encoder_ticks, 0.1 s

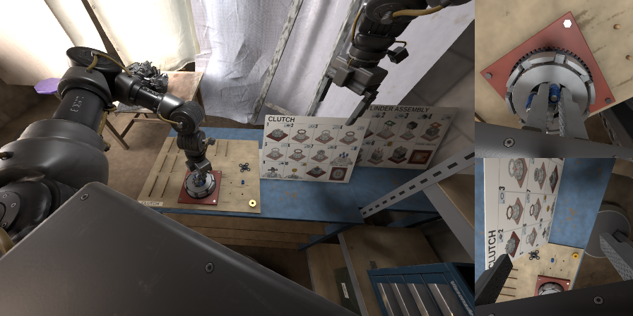R joints 134 -5 -139 73 -49 56 -145, 591 -66 402, 0 0 -100, -71 -70 0, 110. L joints 97 47 -123 128 -65 -13 -38, 389 313 97, 0 0 -100, -41 -91 0, 14. Torso joints 783. Base. Head 24 52. Camera 119 31 672, 56 25 -79, 41 -91 0
3573,1986,468,2882,1486,2687,400,110,3150,2579,650,3499,1311,1905,1618,14,783,0,0,2048,2321,2639

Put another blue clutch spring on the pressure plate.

3573,1987,468,2882,1486,2687,401,110,3137,2578,648,3490,1318,1894,1609,0,783,0,0,2048,2321,2639
